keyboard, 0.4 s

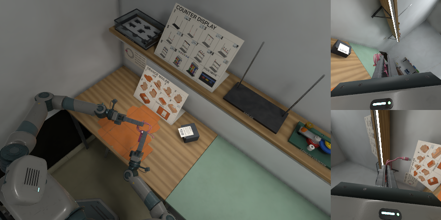R 6 1165 628, 27 -49 83, 15 87 47, 5. L -20 1133 671, 96 -1 -29, -16 -85 -51, 12. Base. Camera 2308, 9 82 57, 99 -11 0

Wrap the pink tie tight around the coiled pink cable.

R> x5 L> a15 r22 s3 i32 e10 l9
